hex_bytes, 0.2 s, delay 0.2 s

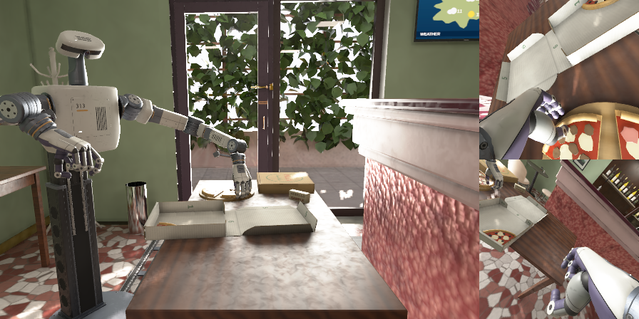R -416 198 826, 8 100 1, 99 -8 8, 28, tips 16 17 107, 16 77 108, 6 44 74, -9 40 66, -21 39 60. L -14 430 1453, -7 97 22, -26 -23 94, 21, tips 15 -29 125, 21 -64 125, 4 -65 125, -12 -65 122, -28 -67 110. Base. Camera 1282, 0 18 98, 100 1 0

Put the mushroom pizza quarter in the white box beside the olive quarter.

800800800800800800B378008008008008008008008008008008008008008008008017937F5707808805C8E800800800800800800800800800800800800800800800800800800
